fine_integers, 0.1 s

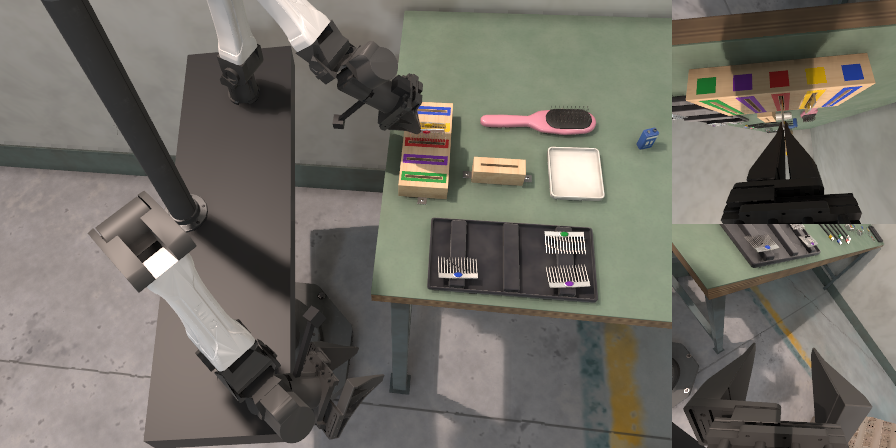R 290 -333 60, 77 20 -61, 51 -76 40, 75. L 417 129 80, 79 -10 -61, 14 99 1, 1. Camera 319 -657 1085, -6 50 -86, 100 -3 -9
29032,-33276,6041,25088,10305,13222,7500,41694,12899,8023,1563,22167,-631,110

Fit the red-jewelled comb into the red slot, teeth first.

29035,-33274,6043,25087,10308,13222,7500,41540,12877,7952,1503,22234,-644,0
